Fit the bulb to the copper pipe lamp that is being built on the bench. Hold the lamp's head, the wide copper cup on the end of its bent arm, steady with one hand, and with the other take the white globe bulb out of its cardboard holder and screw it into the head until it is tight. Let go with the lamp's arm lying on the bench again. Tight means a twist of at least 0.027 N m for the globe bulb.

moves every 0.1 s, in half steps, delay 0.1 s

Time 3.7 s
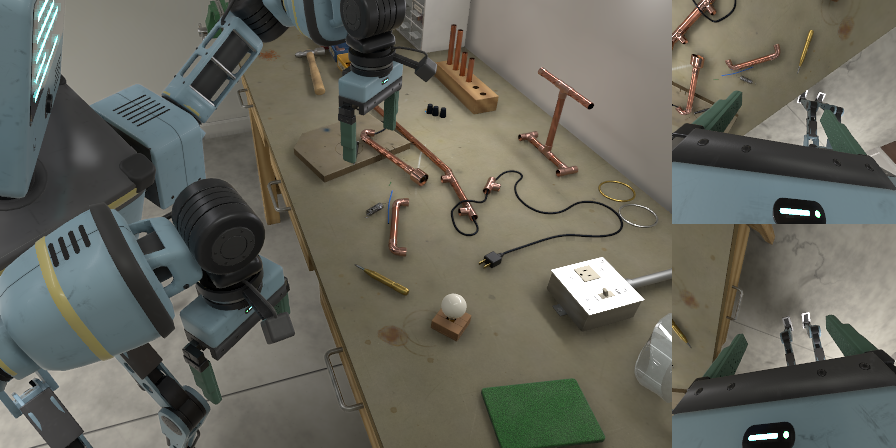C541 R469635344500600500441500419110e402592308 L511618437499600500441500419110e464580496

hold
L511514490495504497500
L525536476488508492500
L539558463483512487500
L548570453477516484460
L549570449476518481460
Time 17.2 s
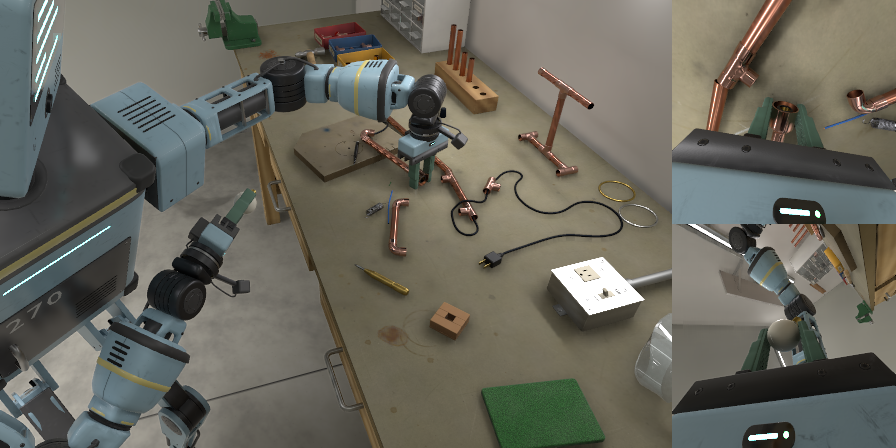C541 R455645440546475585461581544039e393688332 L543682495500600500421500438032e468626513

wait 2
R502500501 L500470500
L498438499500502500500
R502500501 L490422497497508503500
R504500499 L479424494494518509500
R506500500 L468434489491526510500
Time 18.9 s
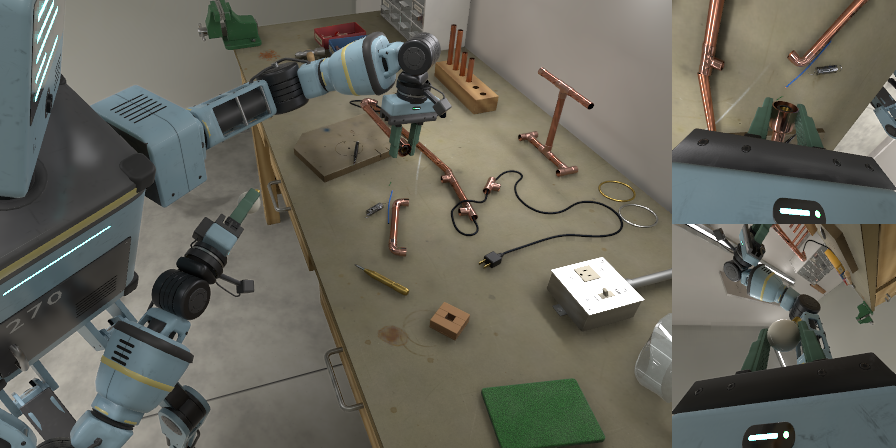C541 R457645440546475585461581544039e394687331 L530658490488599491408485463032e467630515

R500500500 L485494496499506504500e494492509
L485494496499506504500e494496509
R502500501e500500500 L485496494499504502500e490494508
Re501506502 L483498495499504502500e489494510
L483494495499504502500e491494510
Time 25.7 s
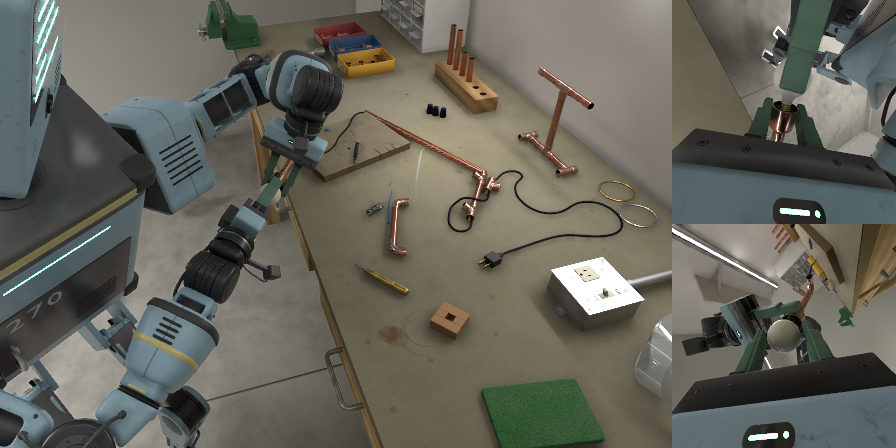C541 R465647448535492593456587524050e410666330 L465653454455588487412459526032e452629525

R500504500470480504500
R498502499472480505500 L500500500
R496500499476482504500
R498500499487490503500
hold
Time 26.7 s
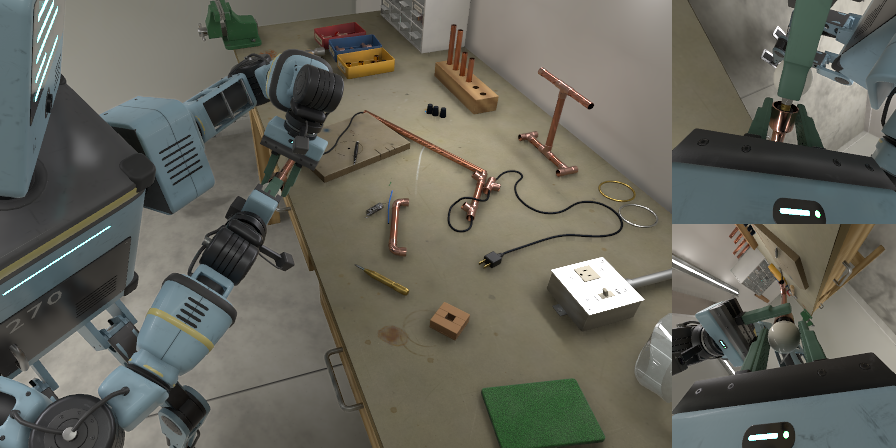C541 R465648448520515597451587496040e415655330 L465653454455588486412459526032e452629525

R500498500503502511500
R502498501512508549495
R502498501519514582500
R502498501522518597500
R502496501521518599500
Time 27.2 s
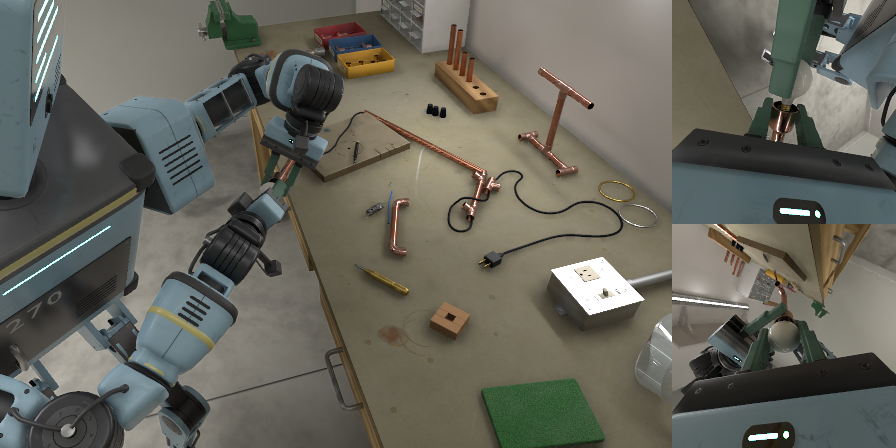C541 R465648448520515597415551509039e415652329 L466653454455588486412460526032e452629525

R502496501522518597500e509462490
R502496501523518599500
R502498499523518599500
R502496499523518599500
R502498499521518599500
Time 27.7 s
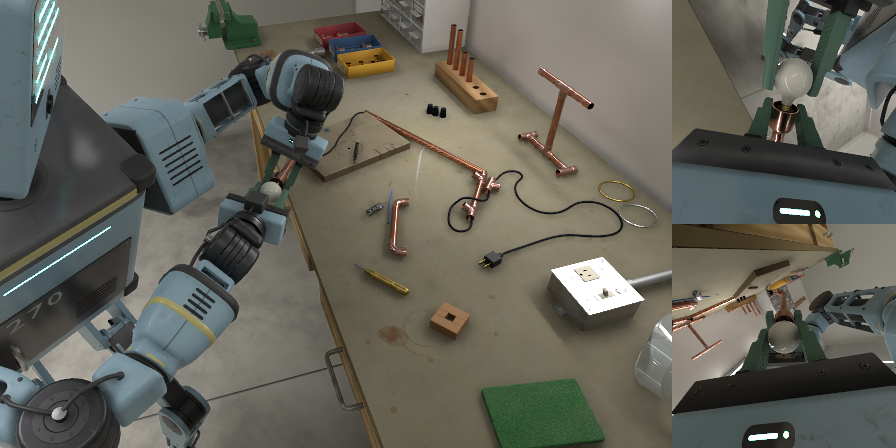C541 R465648448520515597412460524039e417643327 L466653454455588486412460526032e452629525

R504498499522518597500 L498502499501502498500
R504498499523516597500
R502498499523516599500
R502498499523516599500
R502498499523516599500
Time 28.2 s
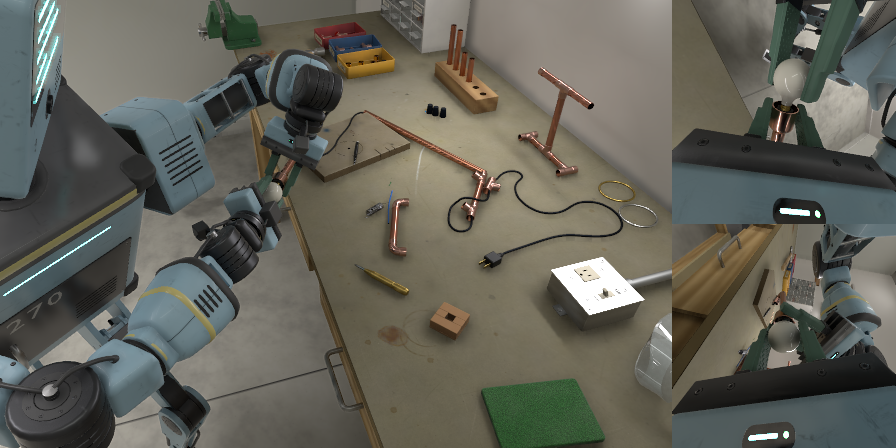C541 R465648448520516597484403519039e418634327 L466653454456589486412460525032e452629525

R504498499523518599500
R504498499523518599500
R504498499523518599500 L496500499499502502500
R504498499523518599500
R504498499523518599500e500500500
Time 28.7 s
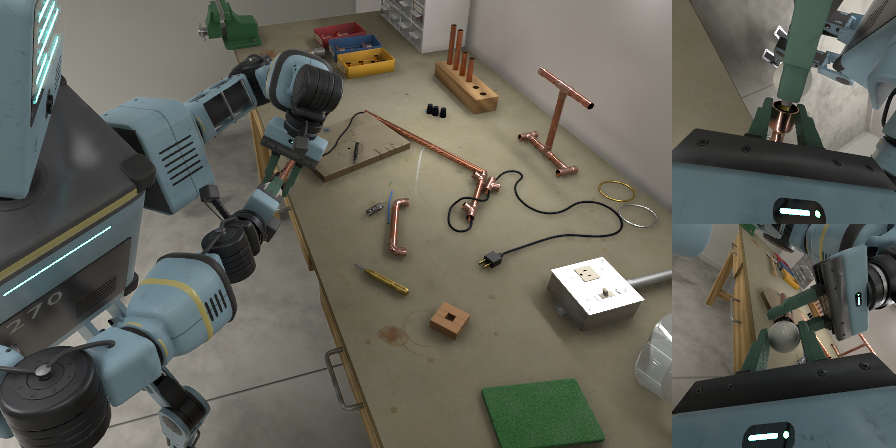C541 R465648448520516597571430497039e419628327 L466653454456589487412460526032e452629525

R504500499523518597500
R504500499523518597500e500508500
R504500499520516588500
R502500499512510549500
R502500499504504516500
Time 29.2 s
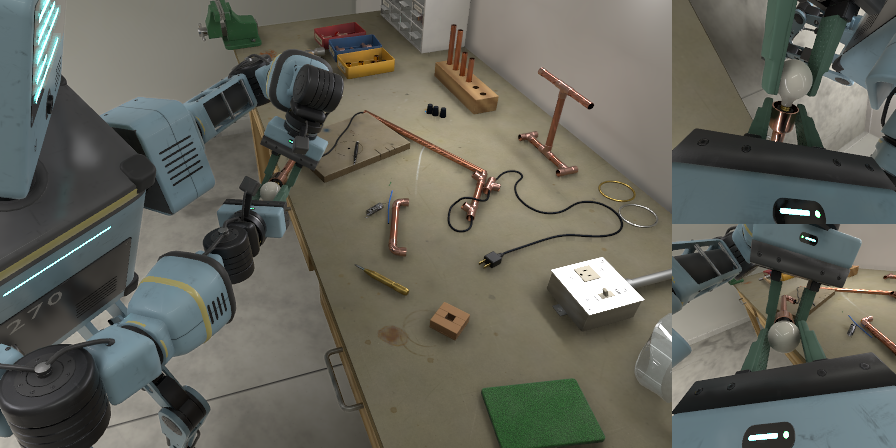C541 R465647448520515597598500480039e419628327 L466653454456589486412460526032e452629525

hold
hold
R502500499500500500511
hold
hold
hold
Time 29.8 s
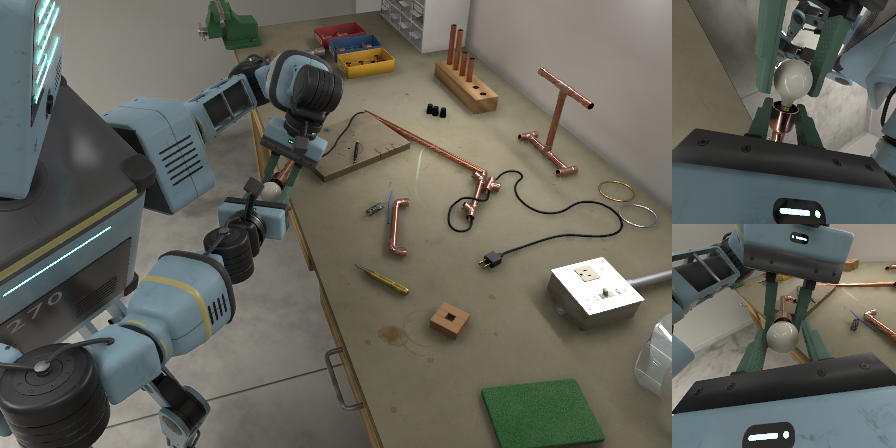C541 R465647448520515597598502479050e419628327 L465653454455588486412460526032e452629525

Re500510500
hold
Re499514498
R500500500
Re500514500
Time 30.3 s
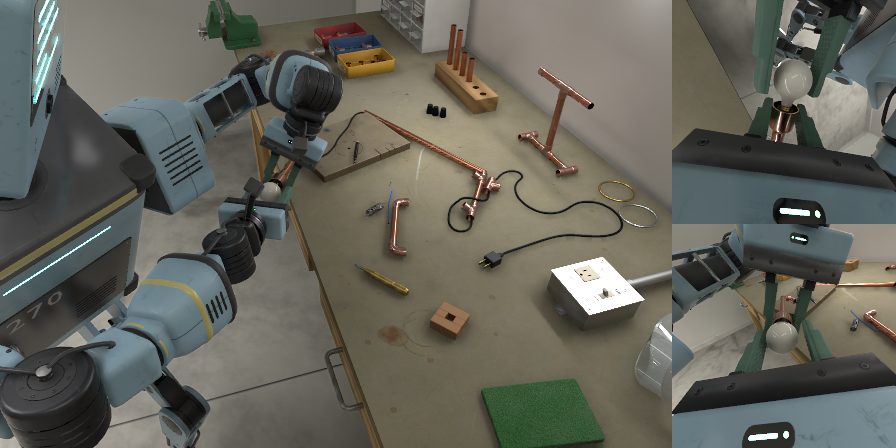C541 R465647448520515597598501479050e418631327 L465653454455588486412460526032e452629525

R500500500498498493500
R500500500491496479500
R500500500487492457500
R498500499482486429500
R498500499479482407500
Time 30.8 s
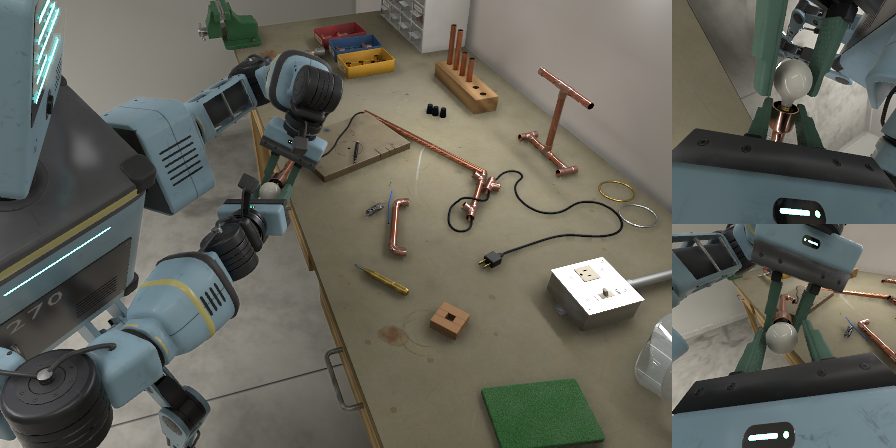C541 R465648448520517597596477485050e418632327 L465653454455588486412460526032e452629525

R500500500478482399500
R499500502479482399500
R498500501479482399500e496538501
R498500499479482399500
R498500499479482401500
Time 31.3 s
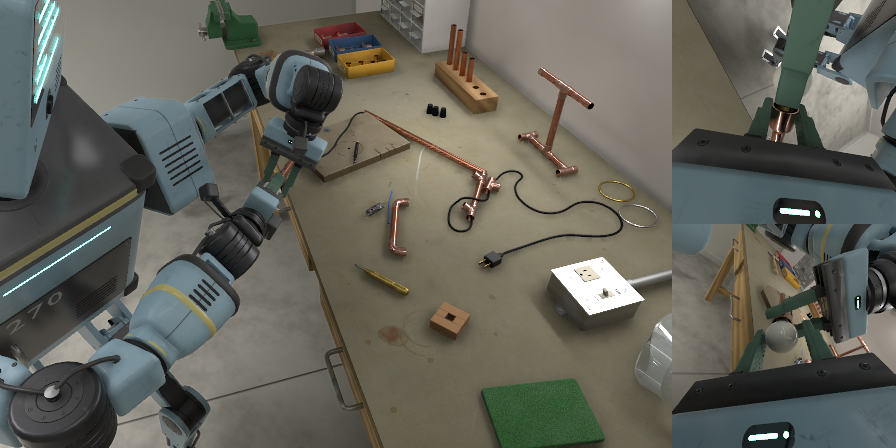C541 R465647449520517596545411507050e418638327 L465653454455588486412460526032e452629525

R498502499477480401500
R499500502478480399500
R500500500479482399500
R500502500479482399500
R500502500479480399500
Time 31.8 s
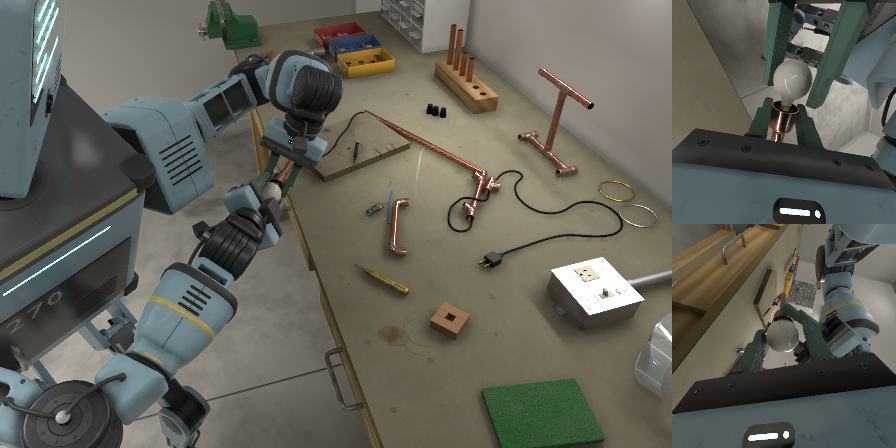C541 R465647448520517596444421526050e416650329 L465653454455588486412460526032e452629525

R500500500479480399500
R500500500479482401500
R498500501479482399500
R498500501483484417500
R500500500491492458500
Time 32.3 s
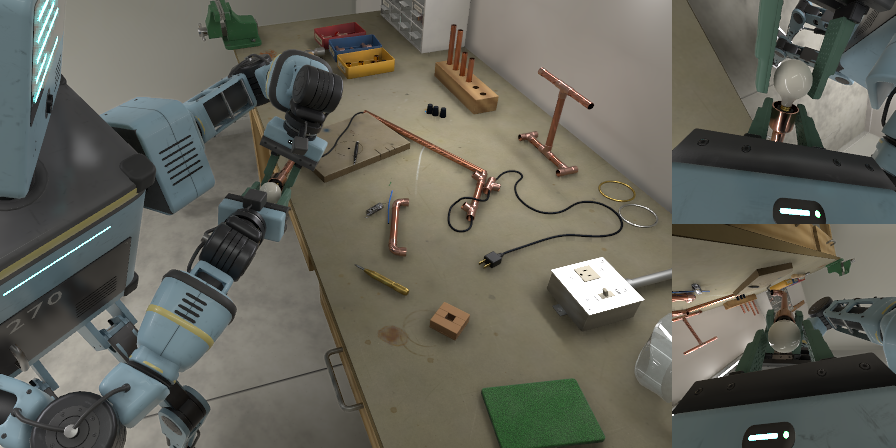C541 R465648449520517597402504519050e415656331 L465653454455588486412460526032e452629525

R502500501497498489500
R500500500
R498500499500500500486
hold
hold
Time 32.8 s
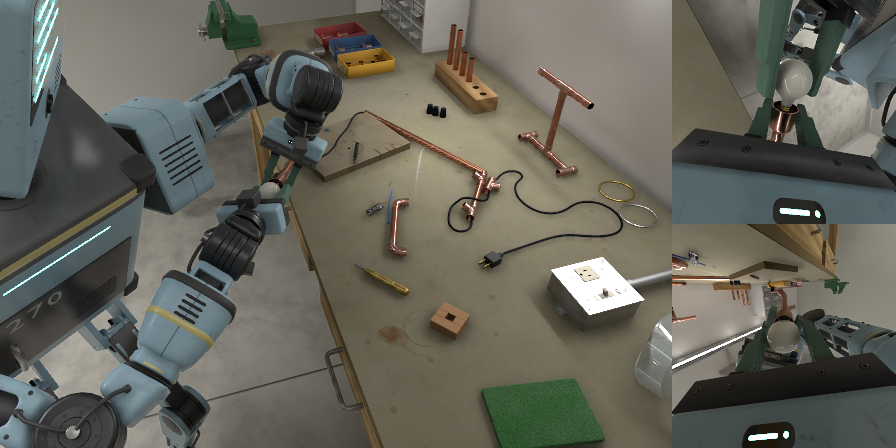C541 R465648449520517596403516517041e415656331 L465653454455588486412460526032e452629525

hold
R500500500505504520500
R500500500513510559496
R500500500518516586500
R500500500520518596500
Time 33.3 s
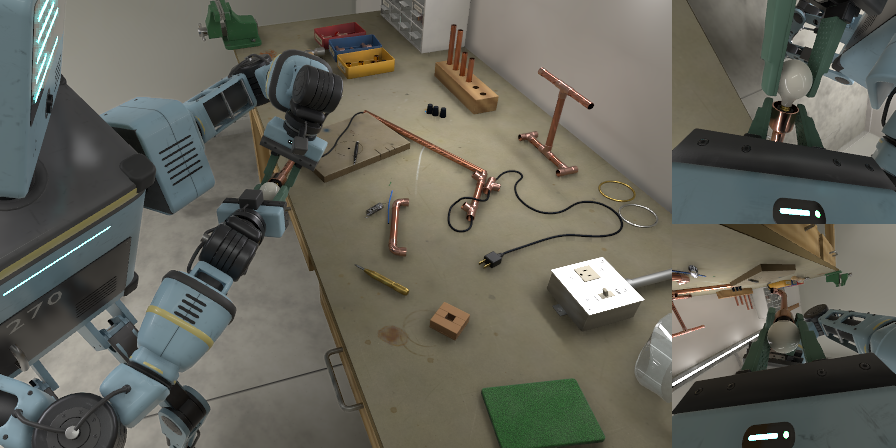C541 R465648449520517597403486522039e415655331 L465653454455588486412460526032e452629525

R500500500521518599500e506472491
R500498500521518599500
R500498500521518599500
R500500500521518599500
R500498500521518599500
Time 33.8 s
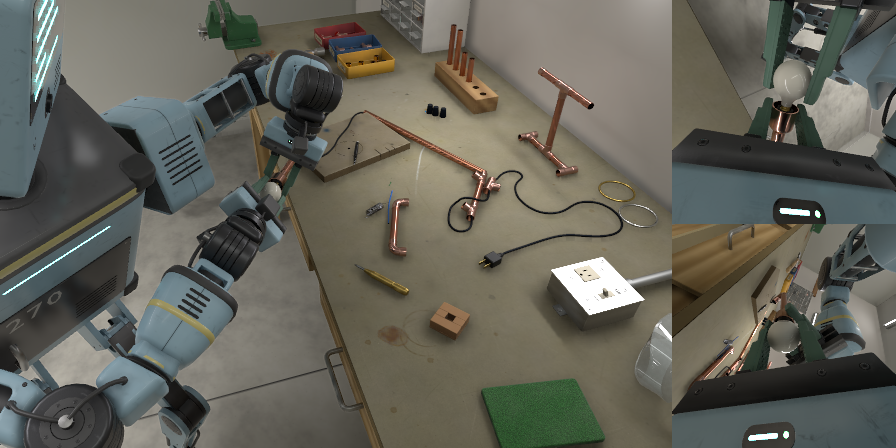C541 R465648449520517597459412524039e417647329 L465653454455588486412460526032e452629525

R500498500521518599500 L500500500
R500498500521518599500
R501498498522518597500
R501498498522520597500
R501498498520520596500
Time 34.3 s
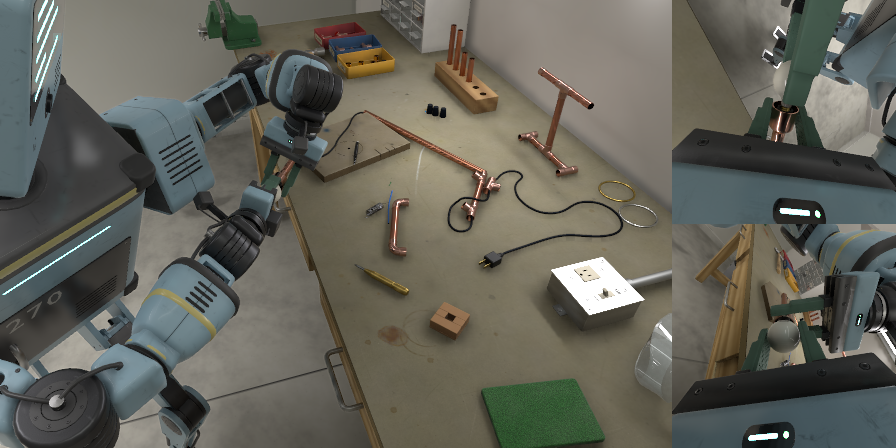C541 R465648449519517597550413506039e418638327 L465653454455588486412460526032e452629525

R501498498522518597500
R502498501522518597500
R502498499522518597500
R501498498521520599500e501484498
R501498498520520596500e501494498
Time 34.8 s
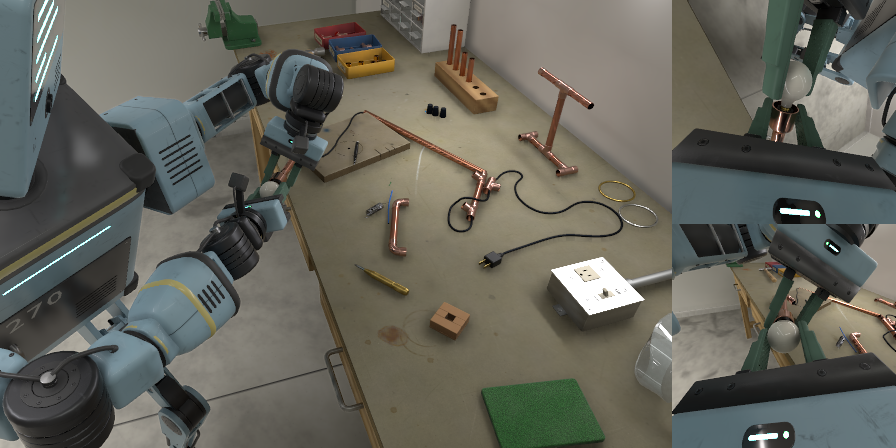C541 R465648449519517597598489482039e419631327 L466653454455588486412460526032e452629525

R501498498522518597500
R501498498522518597500e500500500
R501498498521518599500e500502500
R501500498518516579500
R500500500509508542500e500504500
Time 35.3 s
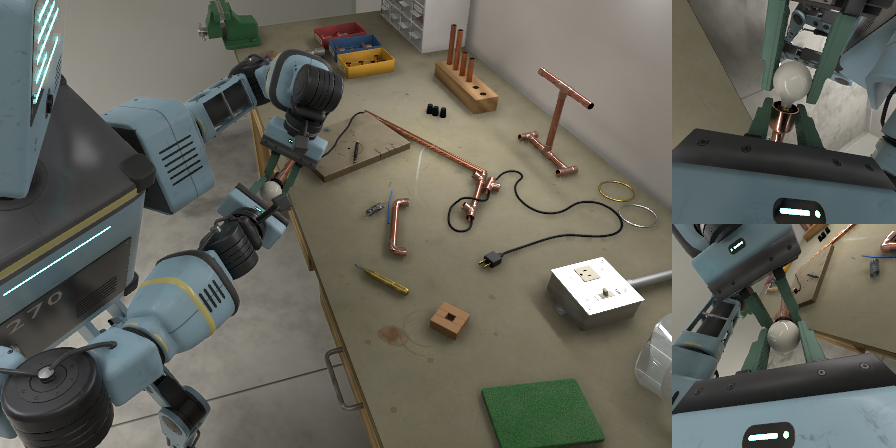C541 R465648449520518596563573474039e419630328 L465653454455588486412460526032e452629525

R501498498
R501498498
hold
R501498498497496481511
R501498498489490441500e500504500
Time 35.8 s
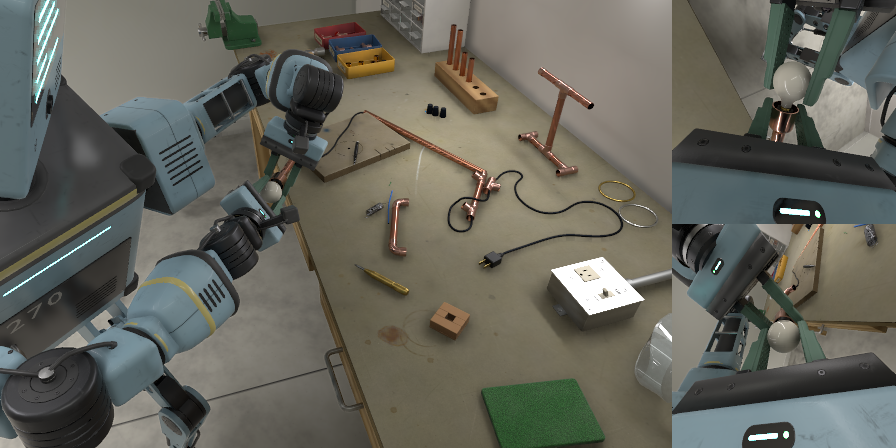C541 R465648449520518596556579474039e419631328 L465653454455588486412460526032e452629525

R501498498483484410500
R498500501478482403500
R499502502478482403500
R498502501479480401500
R498502499479480401500
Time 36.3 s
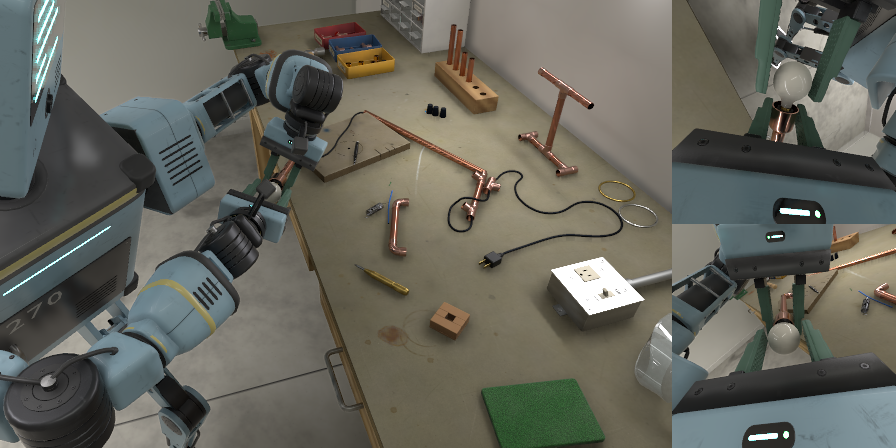C541 R465648449520518596598506479050e418636327 L465654454455588486412460526032e452629525

R500500500478482403500
R500500500479482401500
R500500500479482401500
R500500500481482402500
R498500499480482404500
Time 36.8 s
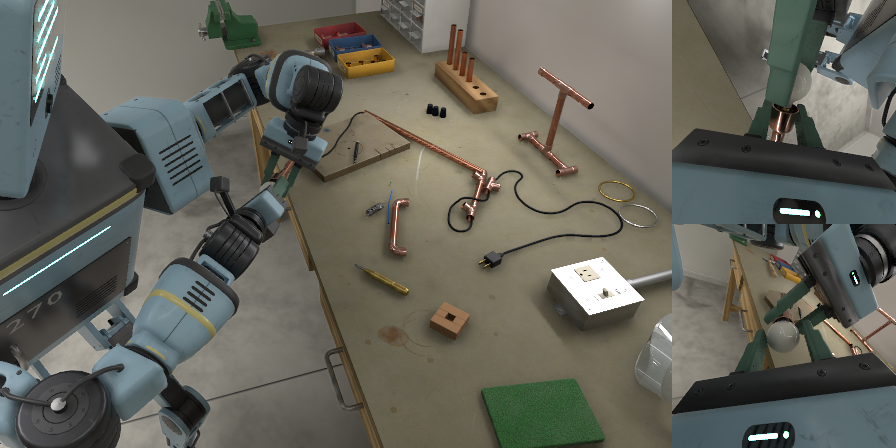C541 R465648449520518596570429499050e417643328 L465654454455588486412460526032e452629525

R498500501479482401500
R499500502479482401500
R500502500479482401500
R500500500479482401500
R499500502478480403500
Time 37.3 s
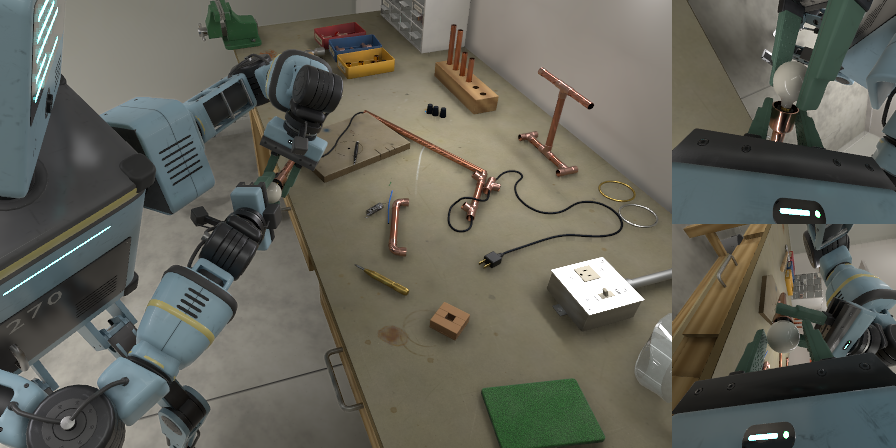C541 R465648449520517596475406522050e416653330 L465654454455588486412460526032e452629525

R499500502479480401500
R500500500479482399500
R501500498481482402500
R500500500479482401500
R500500500479482401500
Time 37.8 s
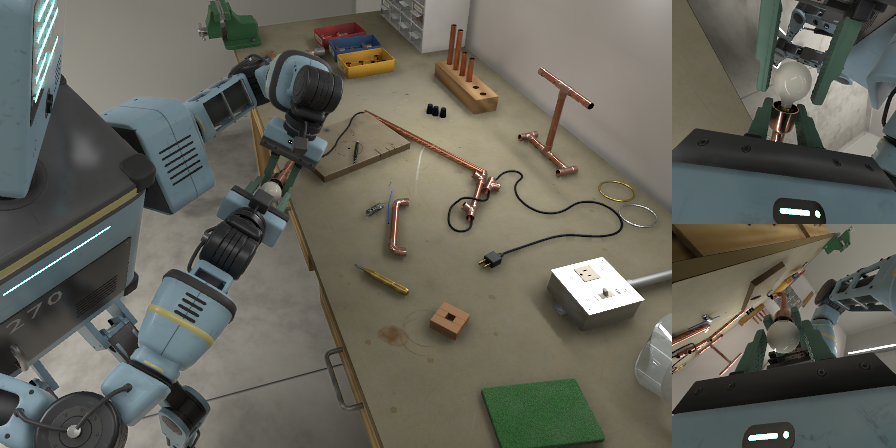C541 R465648449520517597411462525050e414657332 L465654454455588486412460526032e452629525

R498500499479480401500
R500500500479480401500
R500500500484486421500
R500500500492494459500
hold
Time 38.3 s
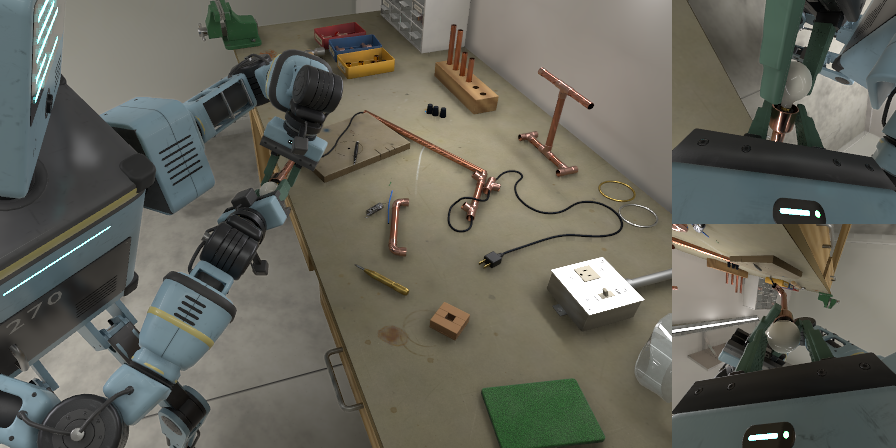C541 R465648449520517596413548509050e414659334 L465654454455588486412460526032e452629525

hold
R500500500499500502486
hold
hold
hold
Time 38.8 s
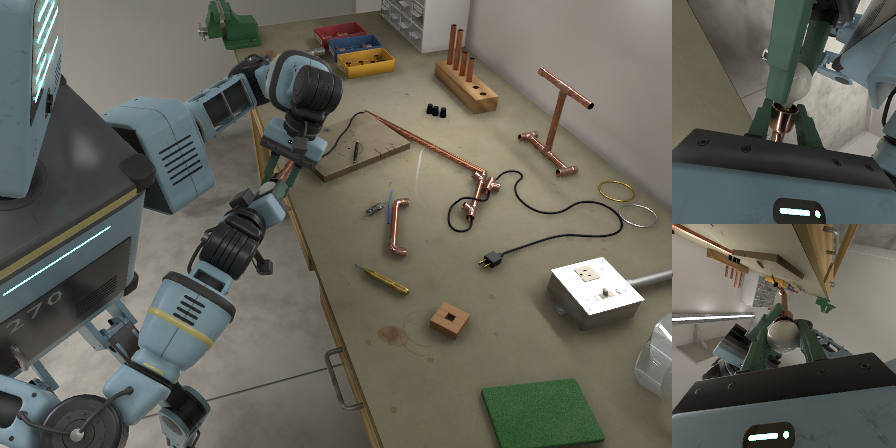C541 R465648449520517596415552508040e414659334 L465654454455588486412460526032e452629525

R500500500504502518500
R500500500512510557495
R500500500518516586500
R500500500520518596500
R500500500521518599500
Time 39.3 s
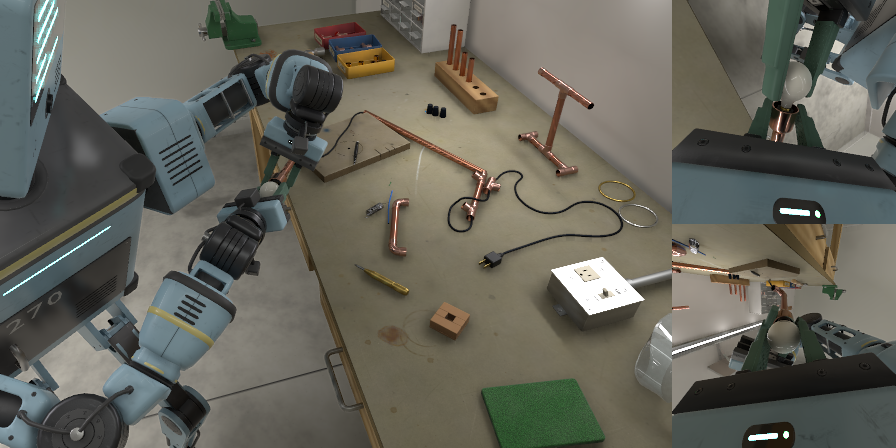C541 R465648449520517596402509518039e414658333 L465654454455588486412460526032e452629525

R500500500521518599500
R500500500520518596500
R498500499520518596500
R498500499522518597500
R500500500521518599500e505478491
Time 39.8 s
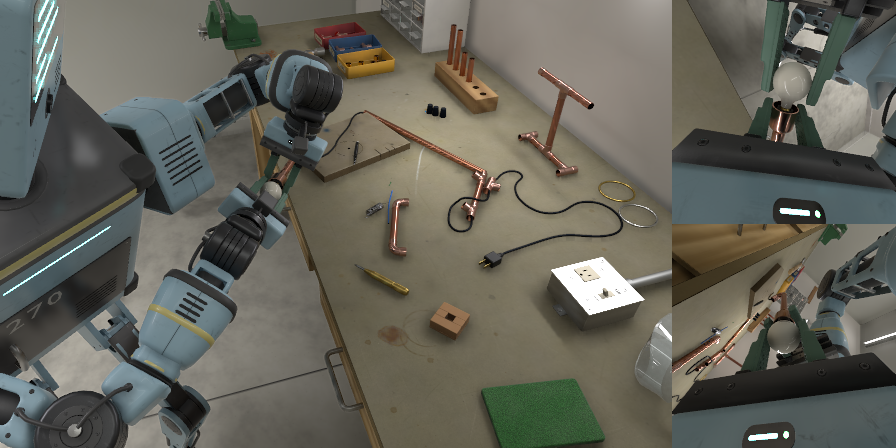C541 R465648449520518596432431526039e415656332 L465654454455588486412460526032e452629525

R500498500521518599500
R500498500521518599500
R500498500522518597500
R500498500522518597500
R500498500522520597500
